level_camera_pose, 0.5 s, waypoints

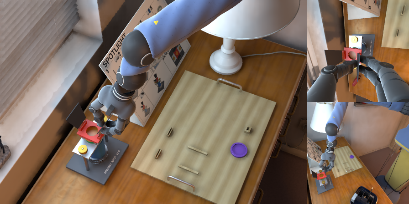R -163 1233 807, -35 93 5, 82 34 -46, 0, tips 0 -11 176, 15 9 177, -15 9 177. Base. Camera 2222, -1 81 58, 100 1 0
R459808452465593505582534454000t500500500i500500500m500500500 B500500500

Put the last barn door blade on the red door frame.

R458809450469594514584534457000t500508497i500494498m500493497
